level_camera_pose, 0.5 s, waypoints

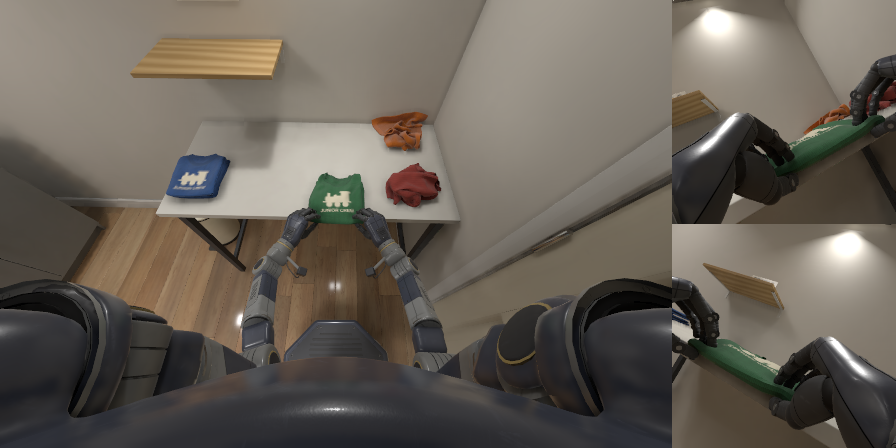R 74 685 412, -50 55 67, -18 -82 54, 14, tips 15 31 124, 21 59 126, 4 60 126, -12 61 122, -28 56 110. L -72 684 412, 51 55 66, -18 82 -54, 14, tips 15 -31 125, 21 -59 126, 4 -61 126, -13 -56 122, -28 -58 109. Base. Head 0 60. Camera 696, 0 87 50, 100 0 0
R519671353450555567482418554014t500500500i500500500m500500500r500500500l500500500 L482671353551555566482582446014t500500500i500500500m500500500r500500500l500500500 B500500500 E500500

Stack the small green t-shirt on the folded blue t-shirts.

R519670353450555567482418554000t499508500i500490499m500490499r500490499l500493500 L482670353551555566482582446000t500490499i499511498m500511499r500510500l500509500 E500499
